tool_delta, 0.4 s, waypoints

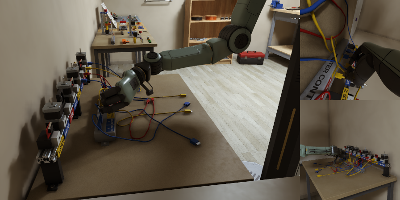R -175 365 708, -90 40 -16, 15 -5 -99, 1, tips 21 39 128, 25 66 131, 8 54 76, -13 52 68. Base. Camera 434, 0 43 90, 100 1 0

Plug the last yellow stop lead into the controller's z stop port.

R502500501500500500499t504524487i505478484m500500500r500500500 B500500500
